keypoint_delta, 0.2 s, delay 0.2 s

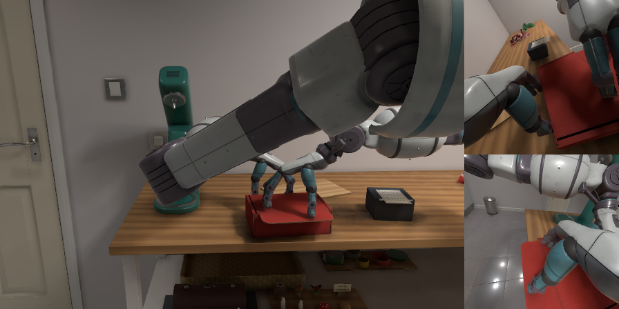R 157 404 944, -19 94 -29, -91 -6 42, 105, tips 22 -5 153, 30 121 155, 6 121 155. L 130 440 1122, 3 99 -16, -98 1 -18, 85, tips 21 -5 153, 30 -111 154, 6 -110 154. Base. Camera 506, 0 26 97, 100 1 0

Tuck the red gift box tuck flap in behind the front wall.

R524524493443513510462463509t500500500m500500500 L500500500505500501496500499t500500500i499500500m500500500 B500500500
